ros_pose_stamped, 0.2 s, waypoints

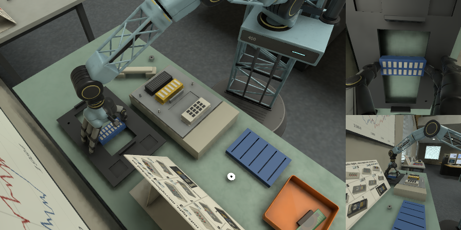R 826 -386 55, 0 0 -100, 96 -27 0, 113, tips 0 -71 176, 30 102 173, 0 65 178, -30 97 176. Base. Camera 1115 102 899, -46 -30 -84, -50 87 -3
pose: {position: {x: 0.8263, y: -0.3862, z: 0.0554}, orientation: {x: 0.797, y: 0.603, z: 0.001, w: 0.002}}
gripper: {position: 0.1126}
thumb: {thumb_x: 0.0000, thumb_y: -0.0706, thumb_z: 0.1761}
index: {index_x: 0.0303, index_y: 0.1024, index_z: 0.1733}
middle: {middle_x: 0.0000, middle_y: 0.0654, middle_z: 0.1782}
ring: {ring_x: -0.0303, ring_y: 0.0973, ring_z: 0.1757}
base: {forward: 0.0000, left: 0.0000, turn_left: 0.000}

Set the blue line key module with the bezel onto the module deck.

pose: {position: {x: 0.8265, y: -0.3863, z: 0.1041}, orientation: {x: 0.797, y: 0.603, z: 0.001, w: 0.003}}
gripper: {position: 0.0981}
thumb: {thumb_x: 0.0000, thumb_y: -0.0321, thumb_z: 0.1743}
index: {index_x: 0.0303, index_y: 0.1006, index_z: 0.1742}
middle: {middle_x: 0.0000, middle_y: 0.0073, middle_z: 0.1672}
ring: {ring_x: -0.0303, ring_y: 0.0969, ring_z: 0.1759}
